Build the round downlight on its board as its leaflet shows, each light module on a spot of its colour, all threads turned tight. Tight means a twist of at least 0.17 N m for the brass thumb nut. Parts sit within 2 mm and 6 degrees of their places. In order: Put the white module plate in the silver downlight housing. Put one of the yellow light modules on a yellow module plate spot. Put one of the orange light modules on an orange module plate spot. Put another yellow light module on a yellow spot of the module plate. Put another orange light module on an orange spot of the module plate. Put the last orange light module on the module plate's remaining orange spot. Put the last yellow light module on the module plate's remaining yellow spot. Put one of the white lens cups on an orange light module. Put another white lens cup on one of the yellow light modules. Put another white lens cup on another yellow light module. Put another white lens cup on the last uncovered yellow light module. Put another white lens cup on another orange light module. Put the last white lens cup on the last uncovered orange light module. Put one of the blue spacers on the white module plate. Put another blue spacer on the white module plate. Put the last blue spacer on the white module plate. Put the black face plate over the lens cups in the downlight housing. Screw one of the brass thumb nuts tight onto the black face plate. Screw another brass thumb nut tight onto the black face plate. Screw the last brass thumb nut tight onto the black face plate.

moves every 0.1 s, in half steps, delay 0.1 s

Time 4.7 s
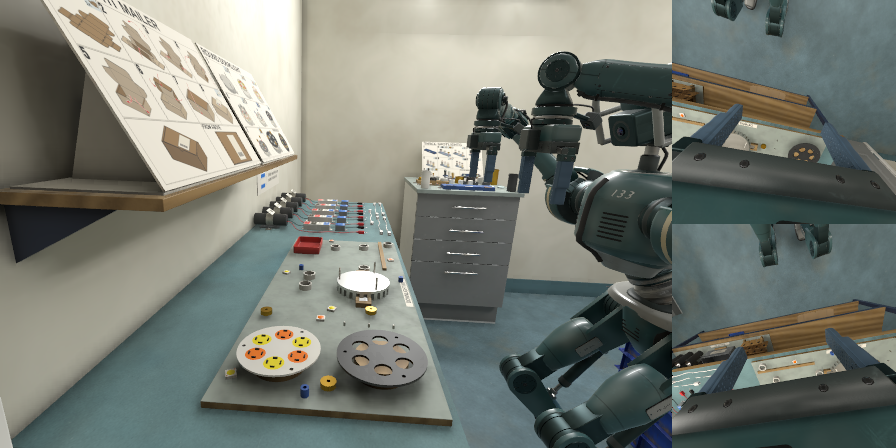C514 R605529503500600500497500400110e650487563 L596527414500600501496501400110e655489370

hold
B503501500
B511504500
B521507499
B532511498
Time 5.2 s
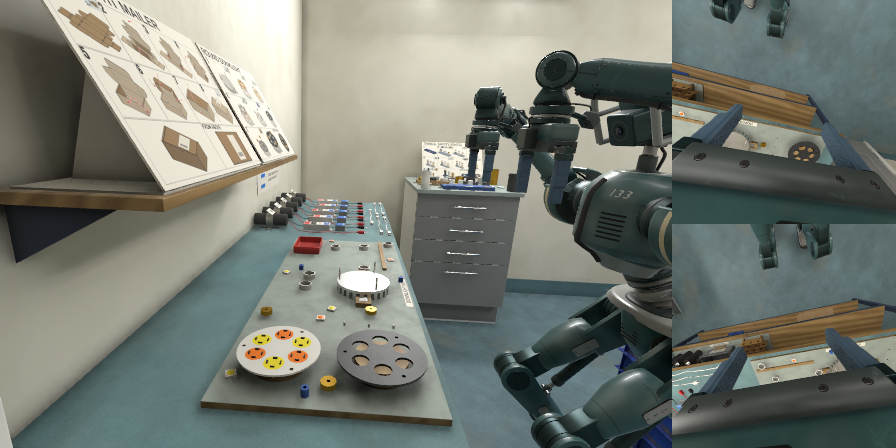C514 R602529503500600500497500400110e648487562 L594527414500600500496500400110e653489369

B542514498
B549517498
B555519498
B559521498
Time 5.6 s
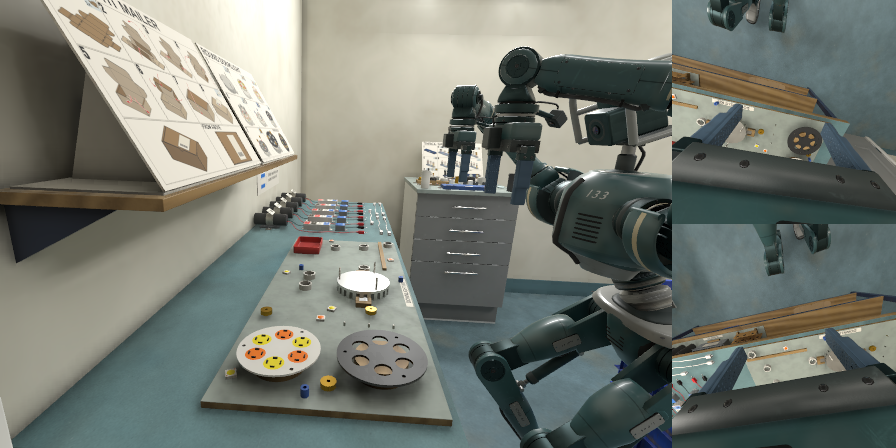C514 R583529498500600500496500400110e631487557 L574527408500600500495500400110e635489365

B562521498
B562521498
B561521498
B557520497
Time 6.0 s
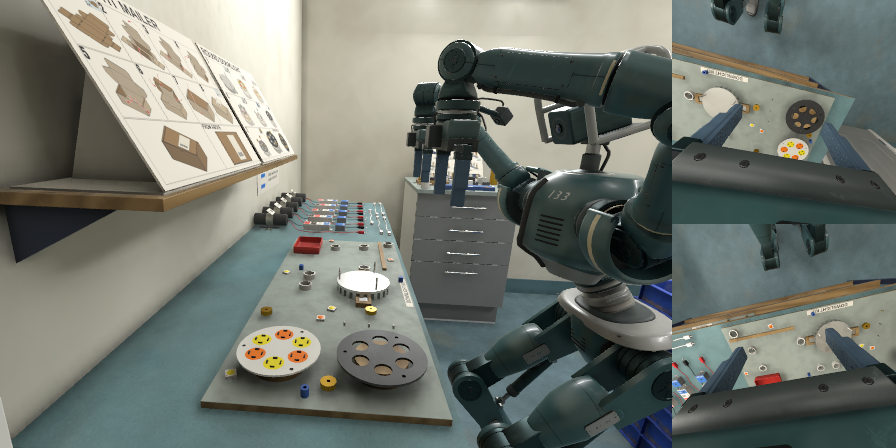C514 R555529490500600500496500400110e604487550 L546527401500600501495501400110e607489357

B551518498
B544515498
B537513499
B528510499
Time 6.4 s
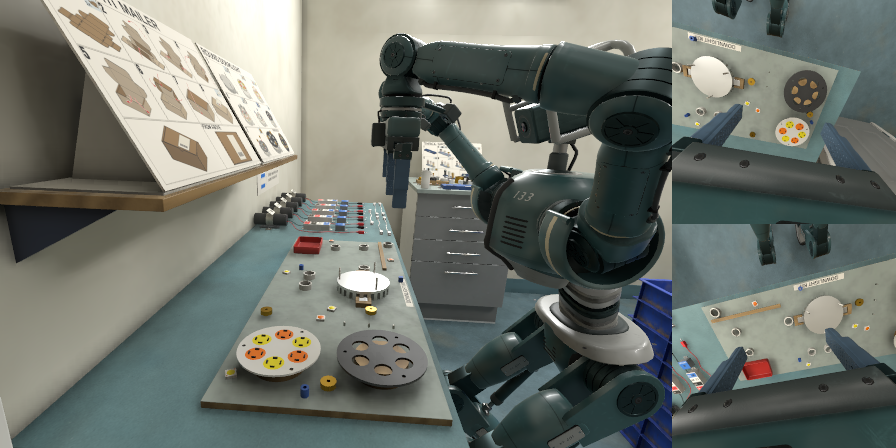C514 R533529484500600500495500400110e582487543 L523527395500600501494501400110e583489350

B517506499
hold
hold
hold
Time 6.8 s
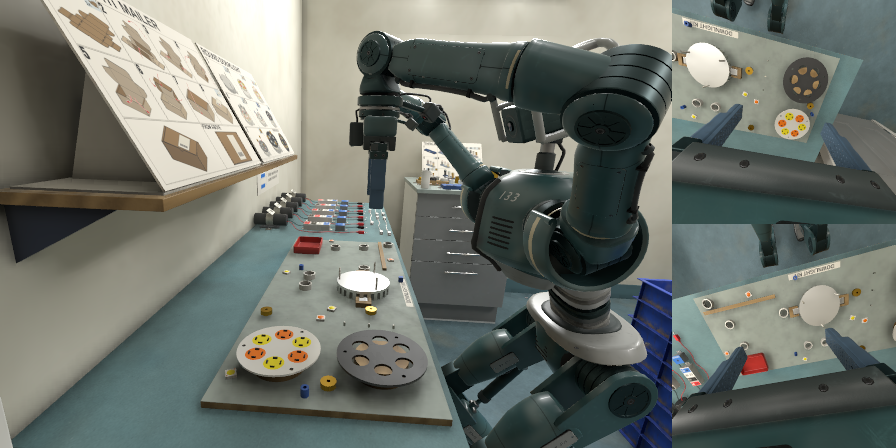C514 R527529483500600500495500400110e573487541 L517527394500600501494501400110e574489348

hold
hold
hold
hold
R494508513500508500500 L487514494e486514495
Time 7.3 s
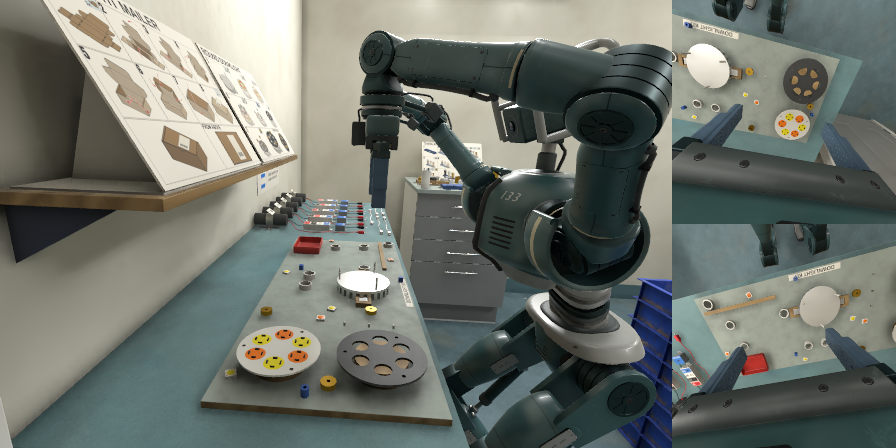C514 R528529483500600500495500400110e574487541 L517527394500600501494501400110e575489348

R488518529500516500500 L472528489e475526492
R482528545500524500500 L455546485
R477532557500532500460 L443556480
R473536561500536500460 L438566477
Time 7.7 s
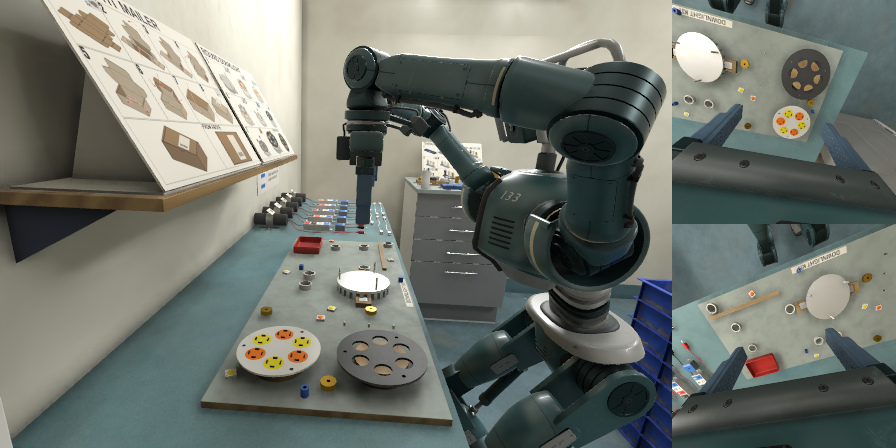C514 R525534490500600500481500402110e574489545 L510534391500600501494501400110e570494347

R474540563500536500460e509516529 L435574475
R474540563500536500460 L433578473e456544501
R473538564500536500460 L436576476
R473540564500536500460 L438578477e458548508
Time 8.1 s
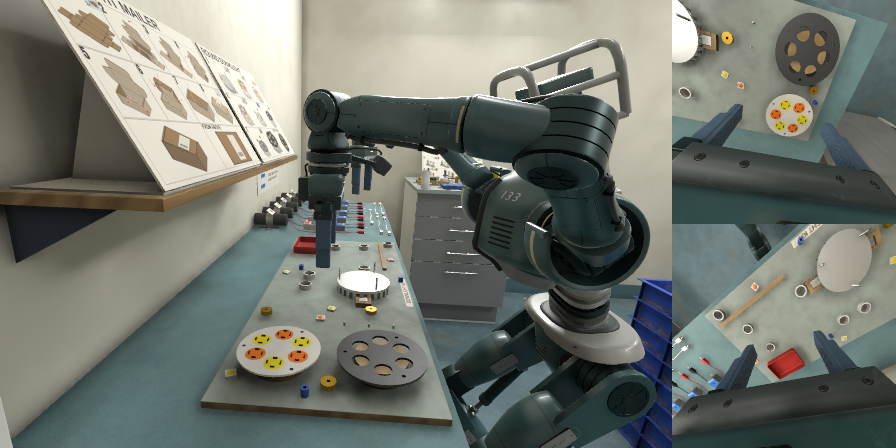C514 R518543505500600499451500413071e576494553 L494552385500600501494501400110e559504348

R474542563502534501460 L440580477499500502500e460550510
R476540561502534501464e498532527 L446582479e464548511
R473540561500536500500e493536529 L452580482
R474544563500536500500e495536524 L464572487
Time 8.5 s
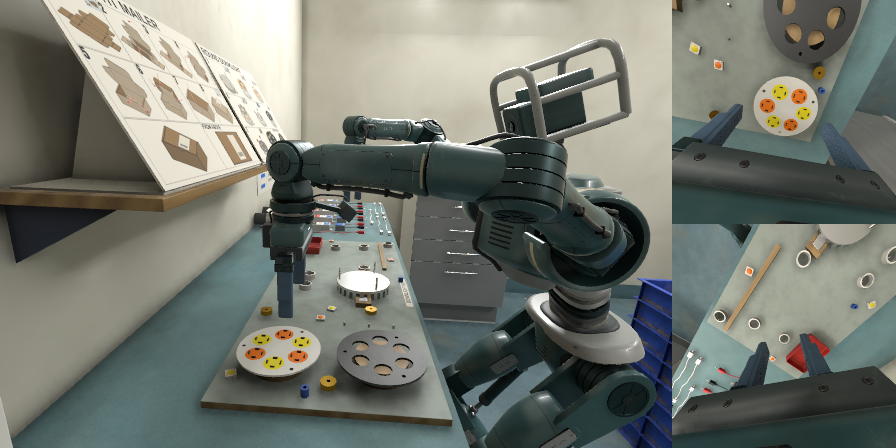C514 R513551517500600500432500426039e576498557 L483568381500600501494501400110e553512350

R476544561500536500500e495540524 L477562490
R476544561500536500500e494536522 L487546494
R474544560502536501500e497528516 L494530498
R476546558502536501500e494534516 L498518499
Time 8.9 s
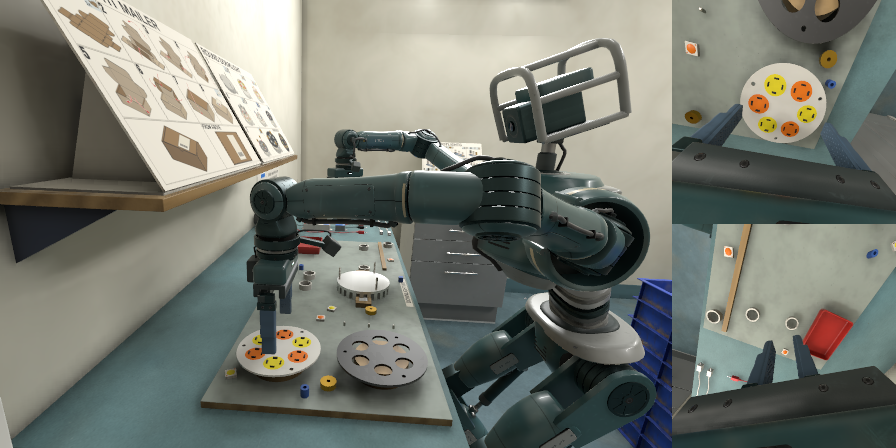C514 R507561531500600499415500448026e575506563 L478580379500600500494500400110e548518352

R477548557500536500500e492536515 L500510500
R477550557500536500500e494528510
R477550557502536501500e491528508
R478552552502534501500e489536509
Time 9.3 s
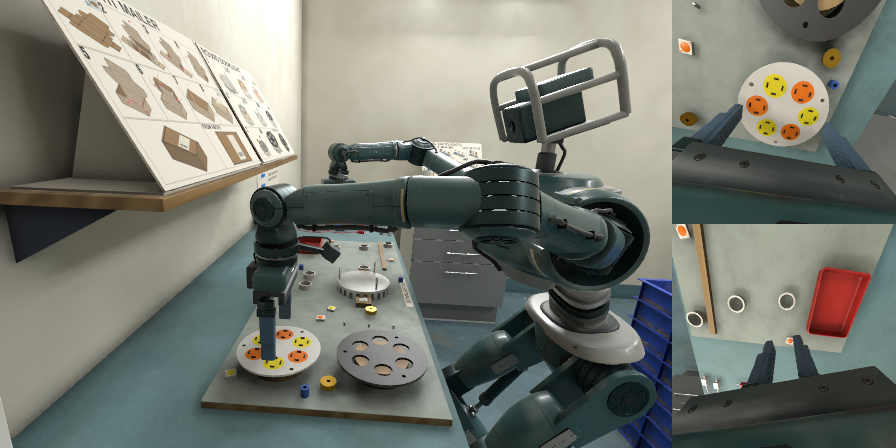C514 R502572543500600500404500473026e574513566 L478582379500600500494500400110e548519352

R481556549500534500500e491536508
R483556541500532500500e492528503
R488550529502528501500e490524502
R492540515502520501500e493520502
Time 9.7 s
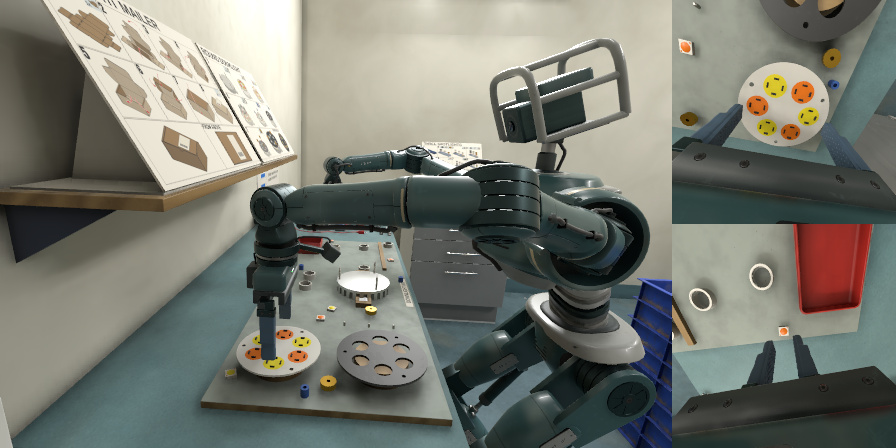C514 R498584553500600500400500498026e571520567 L478582379500600500494500400110e548519352

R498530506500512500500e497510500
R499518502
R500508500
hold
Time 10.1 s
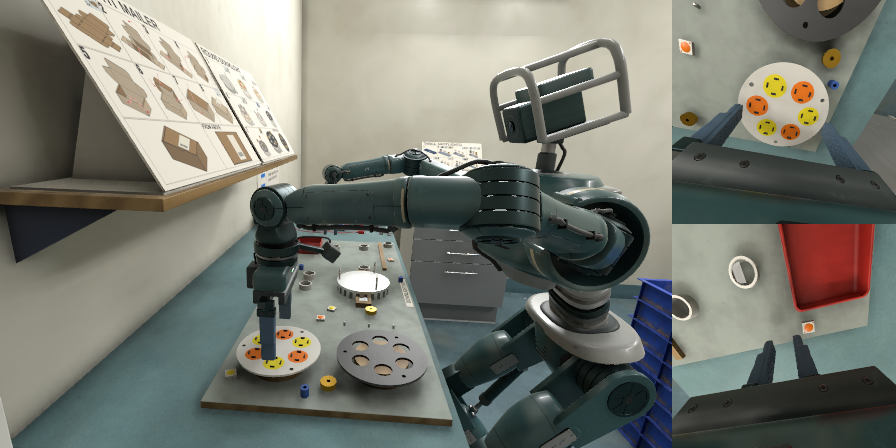C514 R497589555500600500400500506026e570523567 L478582379500600501494500400110e548519352

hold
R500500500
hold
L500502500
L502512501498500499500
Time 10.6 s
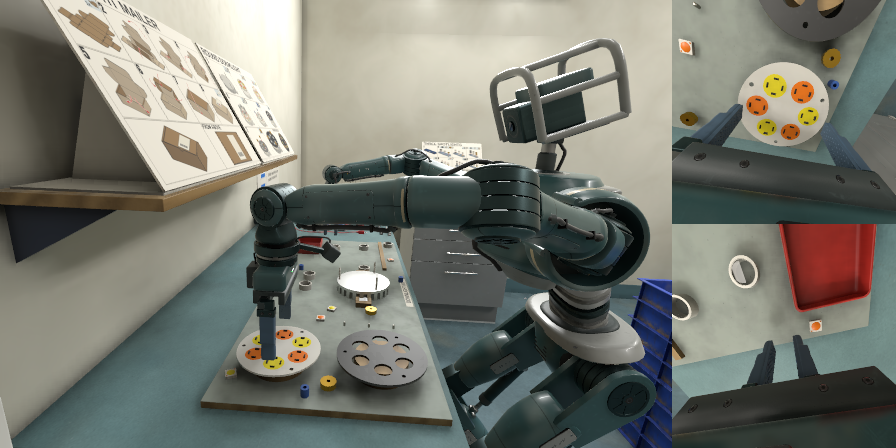C514 R497589555500600500400500506026e570523567 L478582379500600501494500400110e548519352

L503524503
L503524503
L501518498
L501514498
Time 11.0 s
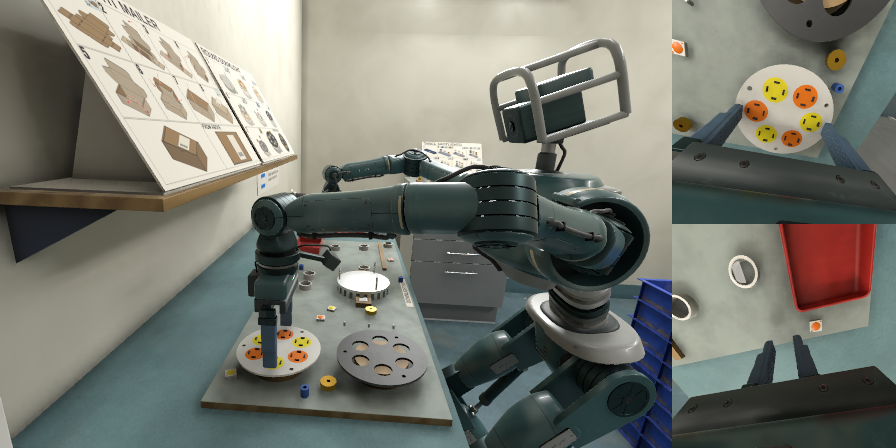C514 R497589555500600500400500506026e570523567 L478586379500600500494500400110e548521352

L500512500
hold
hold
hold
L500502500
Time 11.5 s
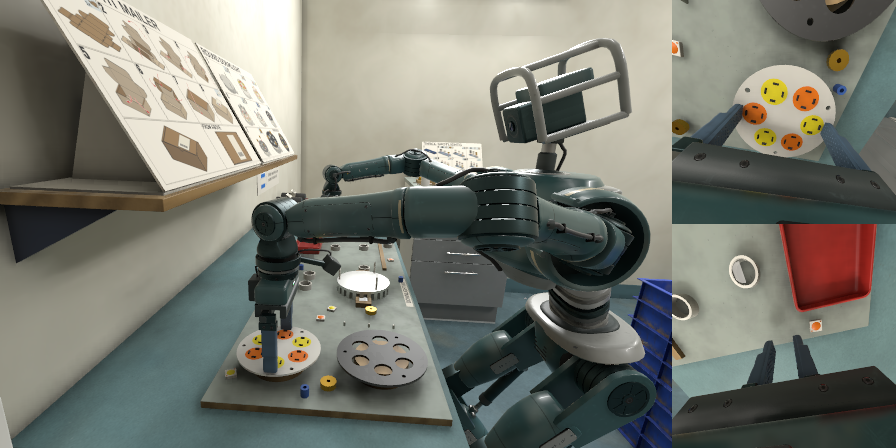C514 R497589555500600500400500506026e570523567 L479588379500600500494500400110e547522351

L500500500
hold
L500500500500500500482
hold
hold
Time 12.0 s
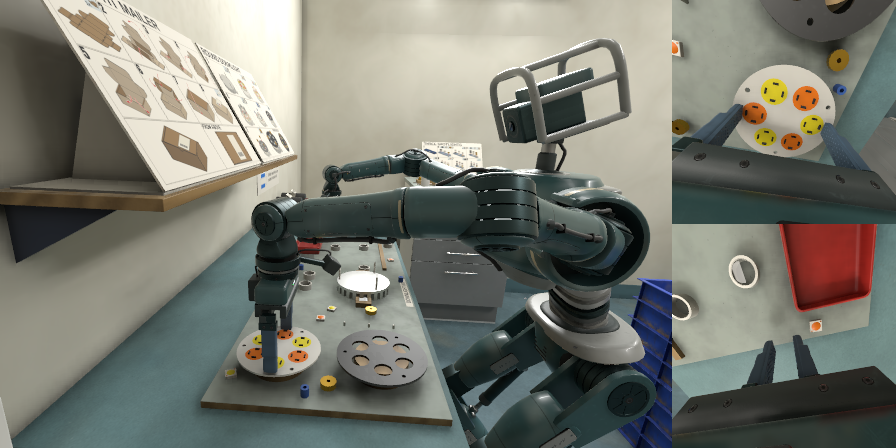C514 R497589555500600500400500506026e570523567 L479587379500600500494500400108e547522351

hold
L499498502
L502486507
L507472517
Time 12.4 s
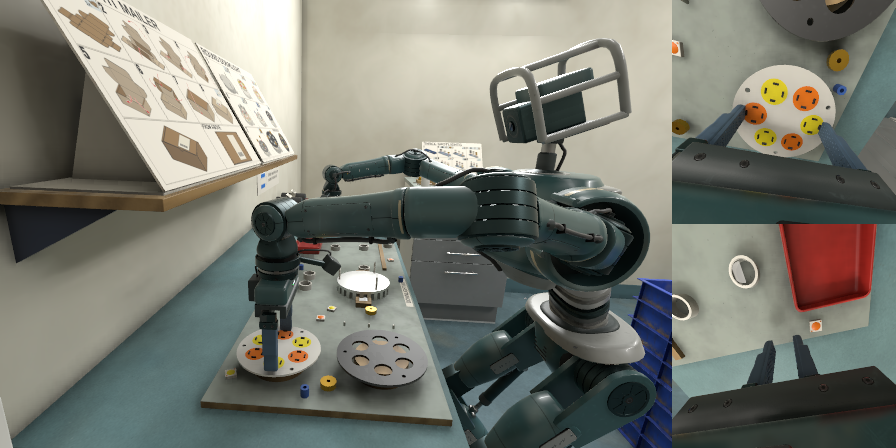C514 R497589555500600500400500506026e570523567 L479587379500600500494500400103e547521352

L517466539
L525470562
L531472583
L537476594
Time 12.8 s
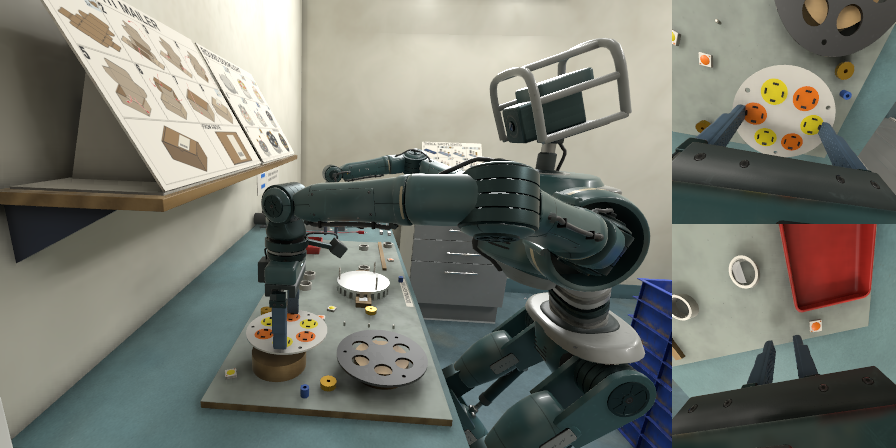C514 R497589555500600500400500506026e570523567 L482581387500600500494500400103e548518353

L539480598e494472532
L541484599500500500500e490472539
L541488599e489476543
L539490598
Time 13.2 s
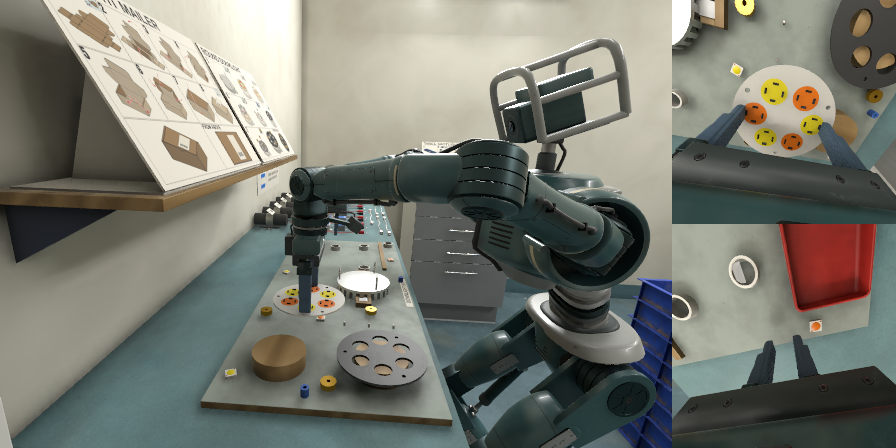C514 R497589555500600500400500506026e570523567 L490577408500600500494500400103e546513359

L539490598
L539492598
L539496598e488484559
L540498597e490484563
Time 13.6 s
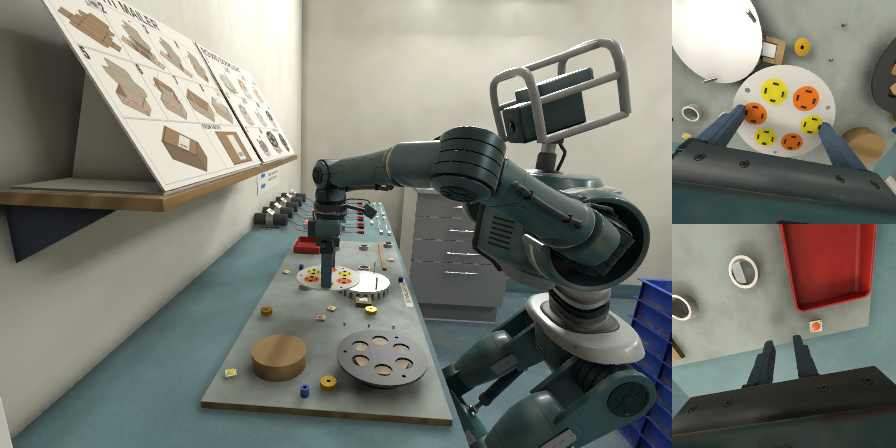C514 R497589555500600500400500506026e570523567 L499575430500600499494499400103e543509370

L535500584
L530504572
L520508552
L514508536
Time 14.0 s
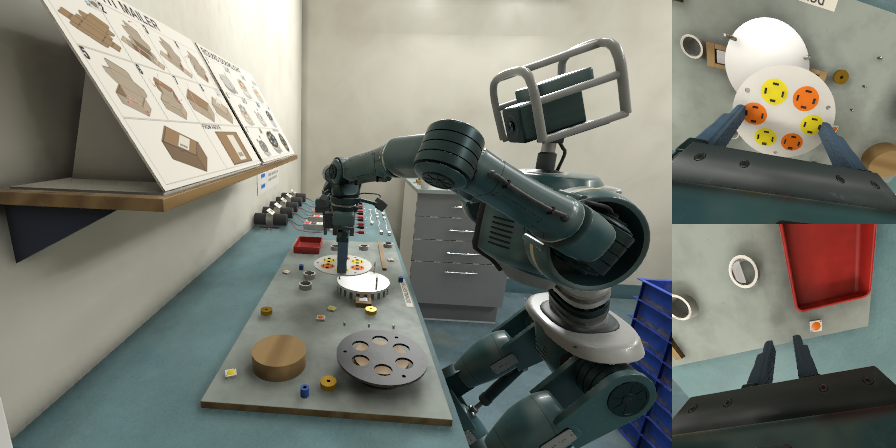C514 R497589555500600500400500506026e570523567 L507576448500600499494499400103e541507383

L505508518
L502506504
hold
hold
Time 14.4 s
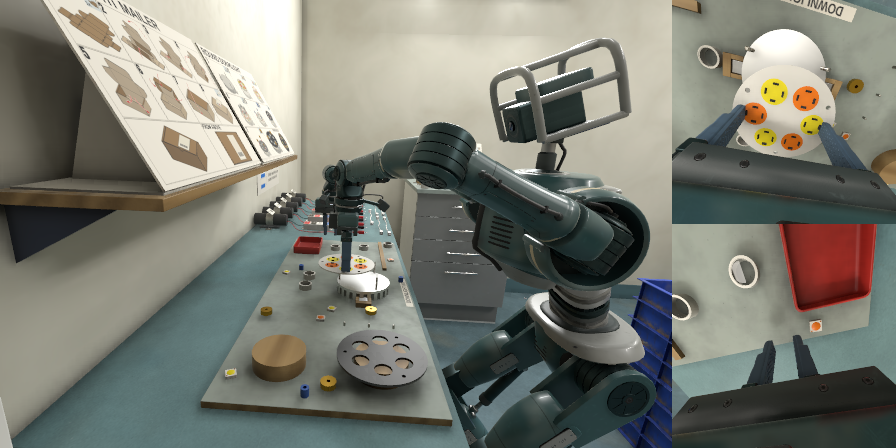C514 R497589555500600500400500506026e570523567 L509577453500600500494500400103e540508387

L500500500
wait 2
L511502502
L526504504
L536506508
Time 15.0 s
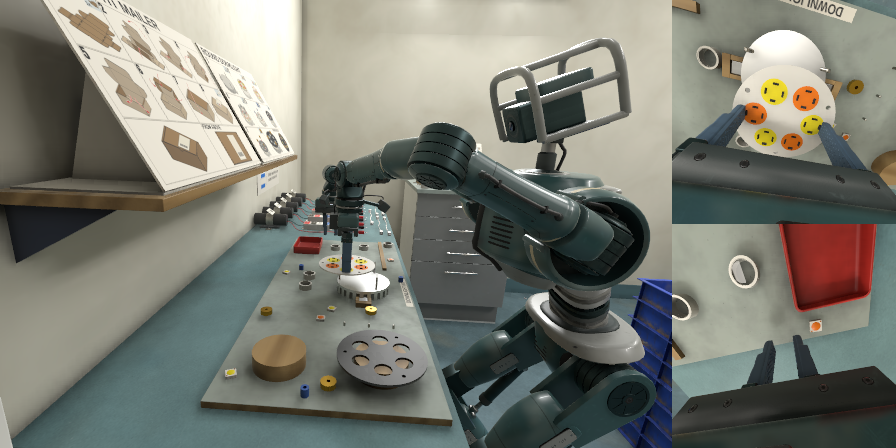C514 R497589555500600500400500506026e570523567 L510578454501600500494500400103e540508387

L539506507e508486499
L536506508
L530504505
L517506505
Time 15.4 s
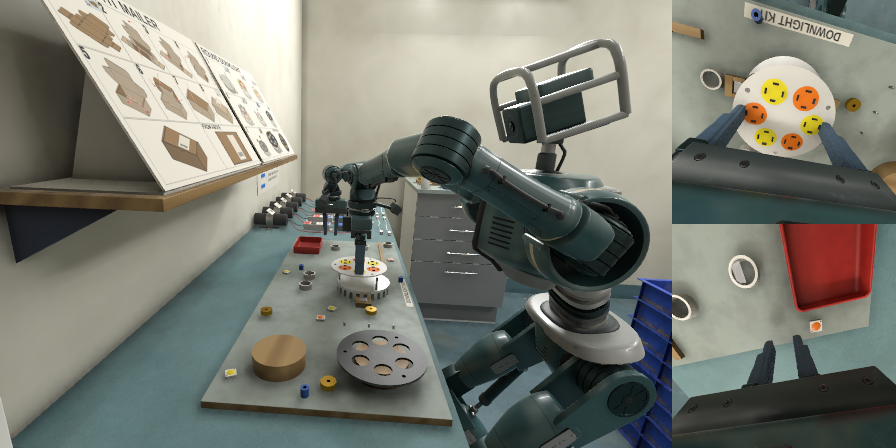C514 R497589555500600500400500506026e570524567 L518579455500600500494500400103e542506386

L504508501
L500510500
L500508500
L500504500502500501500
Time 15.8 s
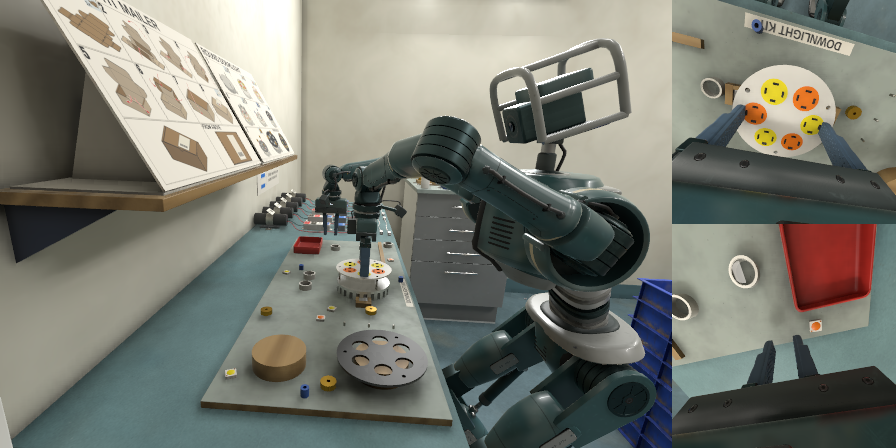C514 R497589555500600500400500506026e570523567 L520581455501600500494500400103e541506387

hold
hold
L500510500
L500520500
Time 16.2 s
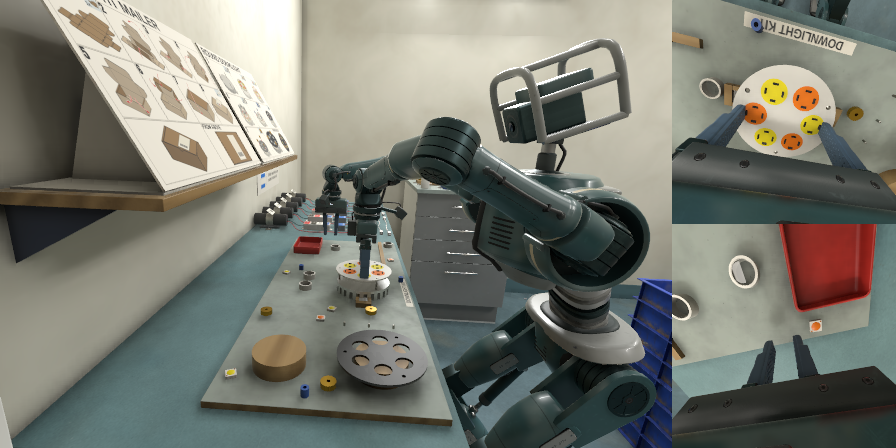C514 R497589555500600500400500506026e570523567 L520582455500600500494500400103e541506386

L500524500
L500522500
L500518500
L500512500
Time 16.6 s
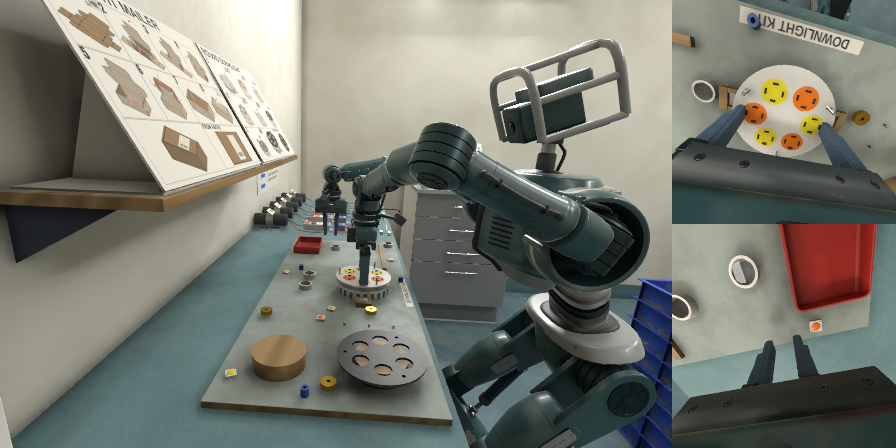C514 R497589555500600500400500506026e570523567 L520587455500600500494500400103e540508387

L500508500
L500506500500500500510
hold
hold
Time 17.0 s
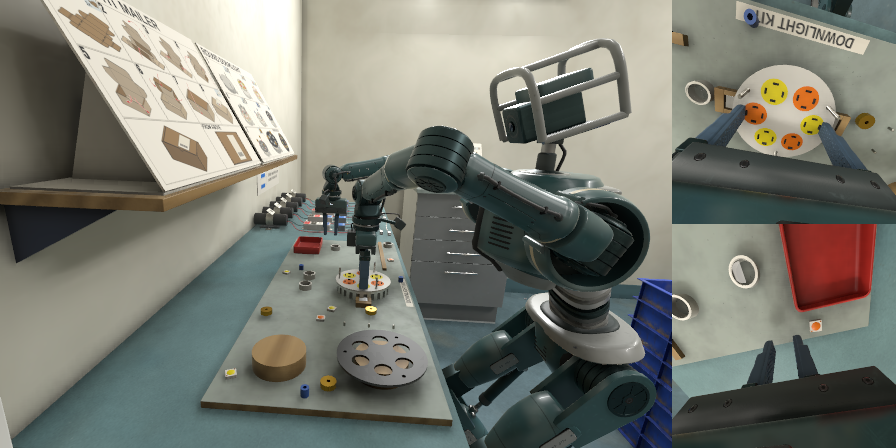C514 R497589555500600500400500506026e570523567 L520589455500600500494500400107e540509387

hold
R497498500 L500498500
R486488498500502500500 L500484500
R473478498500504500500 L500468500
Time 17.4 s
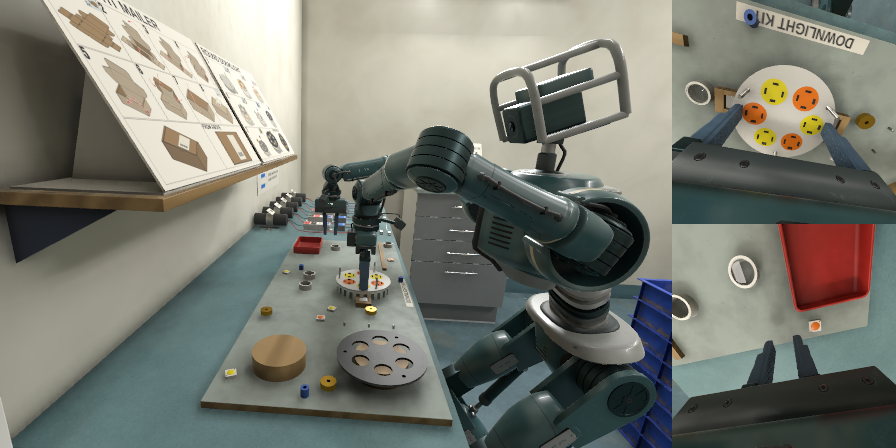C514 R496589555500600500400500506026e570523567 L520588455500600500494500400110e540509387

R456482496500506500500 L498456499
R443494495502506501500 L495454493500504500460e512476492
R453508496502504501500 L483464477500508500460
R476514497499504502500 L470482458498512499460
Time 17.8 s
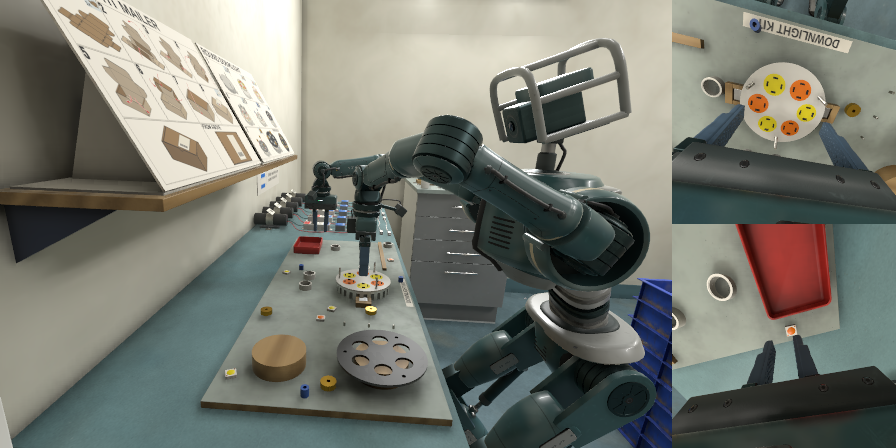C514 R486586554500600500400500510026e562524560 L519579454500600500492500400101e542505386

R490514499 L458496439498518499460
R496508502 L450506427500522500460
L448516423500522500460
R500500500 L451524425500522500460
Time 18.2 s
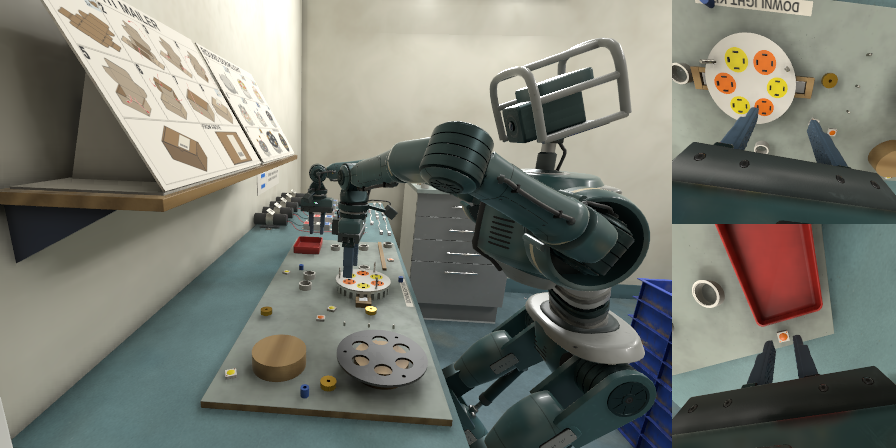C514 R484589554500600499401500511026e559526557 L509579440500600500478500402065e542508376

L459530438499518502466e501522466
L467532453499516502500e500518479
L480530472500512500500
L491526486500508500500
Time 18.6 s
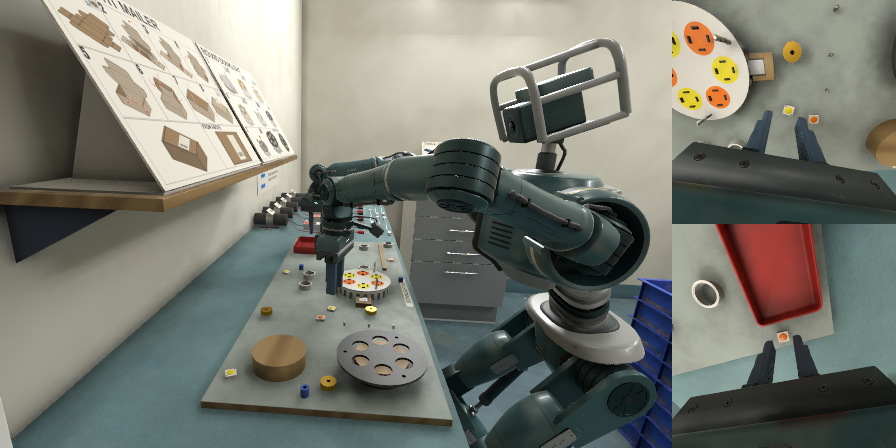C514 R484589554500600500401500511026e559526557 L501585428500600500465500406029e542513368

L495518493
L498510499
hold
hold
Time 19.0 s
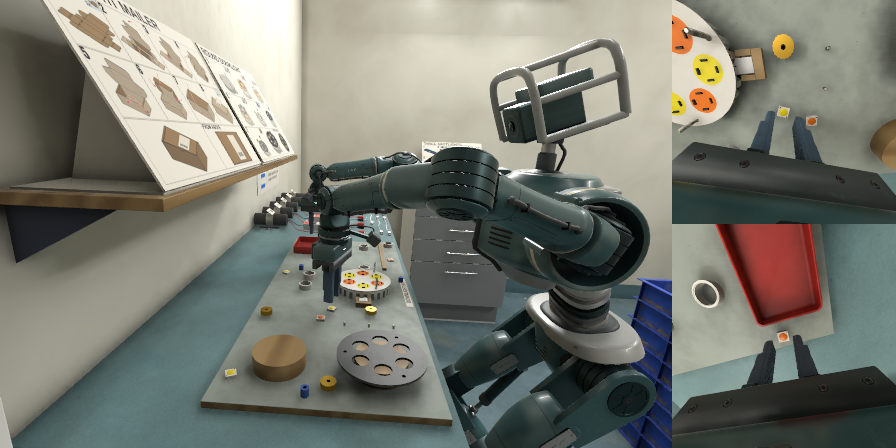C514 R484589554500600500401500511026e559526557 L500588427500600500463500407026e542516367

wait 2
L502518501
L503536500
L501534498
L500520500
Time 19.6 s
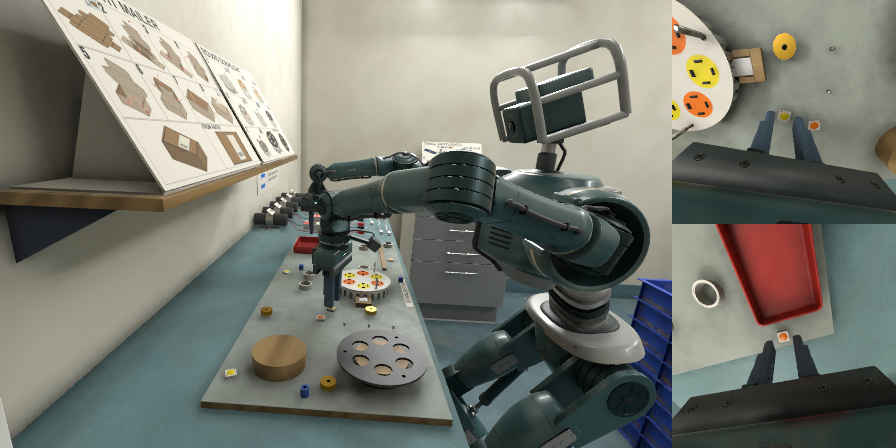C514 R484589554500600500401500511026e559526557 L501592427500600500463500407026e541517367

L500512500
L500508500
L500504500
L500504500
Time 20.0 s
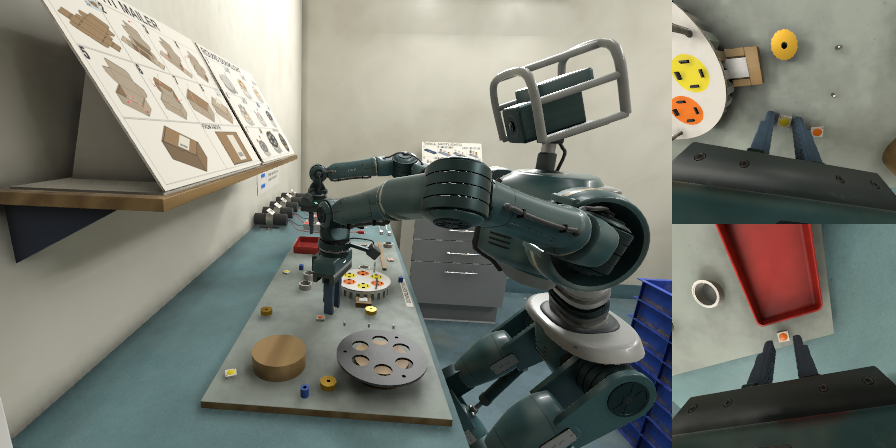C514 R484589554500600500401500511026e559526557 L501595427500600500463500407026e540519367

hold
hold
L500500500
L498496499
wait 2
L500498500500500500483
hold
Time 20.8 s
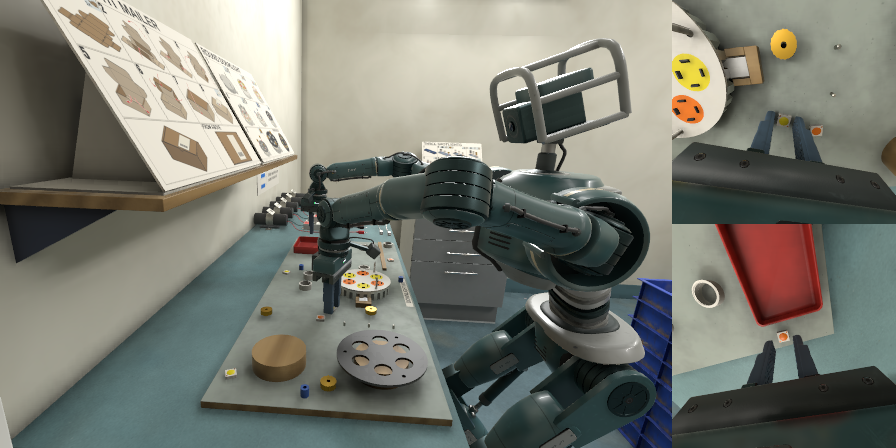C514 R484589554500600500401500511026e559526557 L500595427500600500463500407026e540519367

L500500500
hold
L500498500
L502490501500492500500
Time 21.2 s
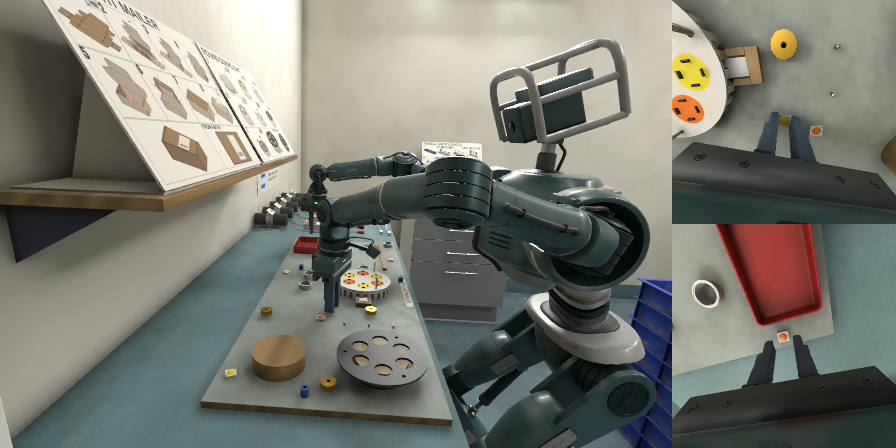C514 R484589554500600500401500511026e559526557 L500595427500600500463500407017e540519367

L503482503500482500500
L508476509500472500500
L511476515500466500500e505474512
L514478518500466500500
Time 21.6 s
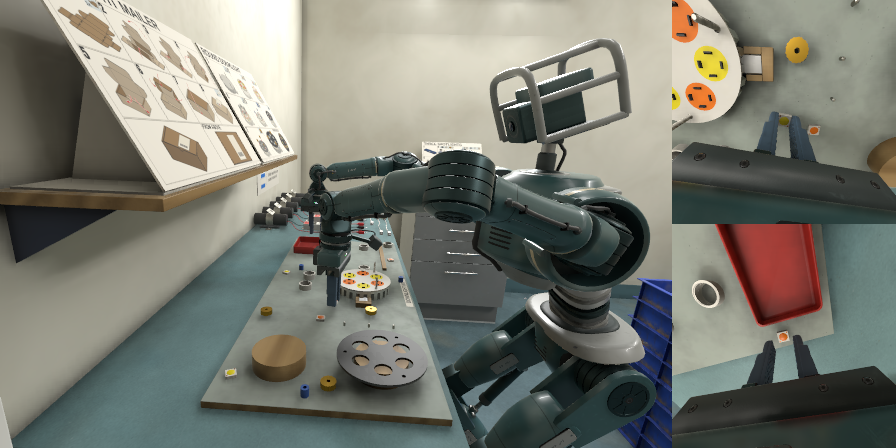C514 R484589554500600500401500511026e559526557 L502591428500600500478500402017e541517367

L517482520500464500500
L517484520500464500500
L518486521500464500500
L520488523500464500500
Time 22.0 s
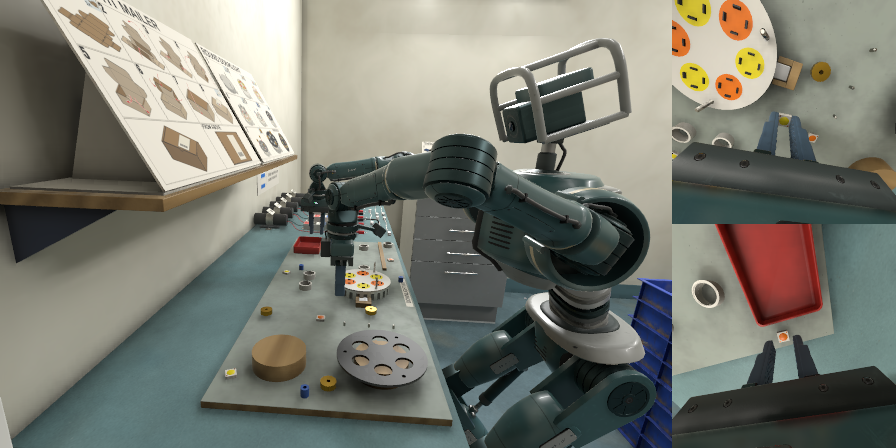C514 R484589554500600500401500511026e559526557 L505587433500600500505500400017e542512370

L520490523500464500500
L520490523500464500500
L520490523500466500500
L520492523500466500500e505480518
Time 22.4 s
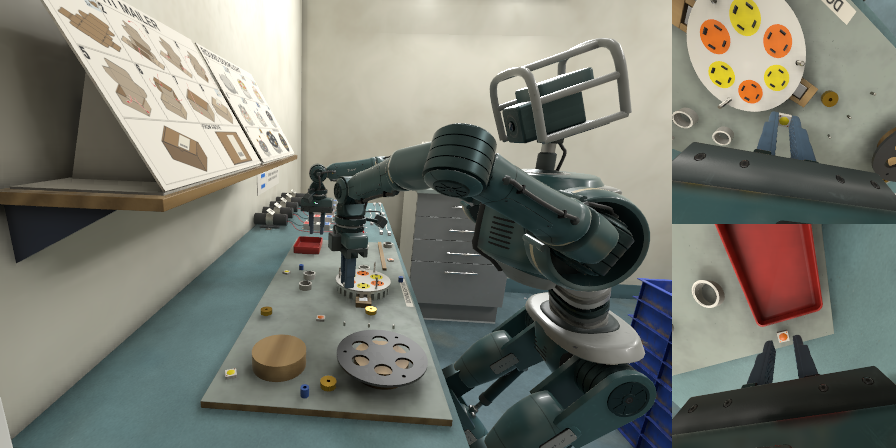C514 R484589554500600500401500511026e559526557 L510584438500600499532500405017e542509373

L520492523501464498500e507478519
L520492526502464501500
L521494524502464501500
L520494523500464500500
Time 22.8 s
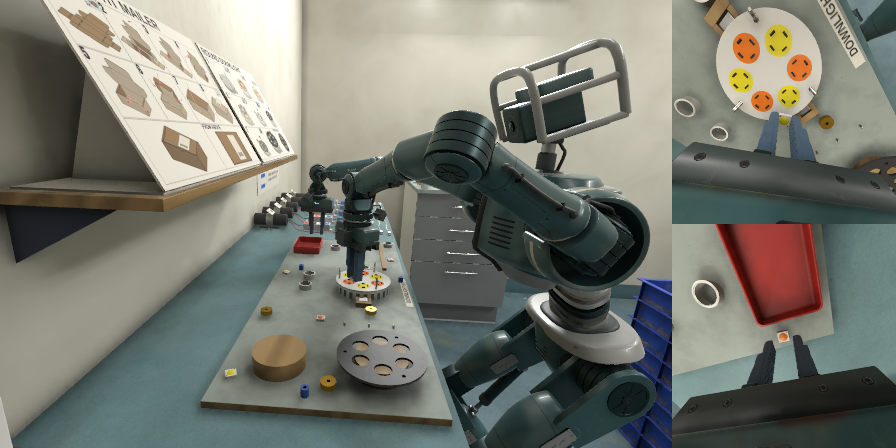C514 R484589554500600500401500511026e559526557 L514583443500600500556500417017e544504378

L519496524500464500500
L520496526500464500500
L521496524500464500500
L521496524500464500500
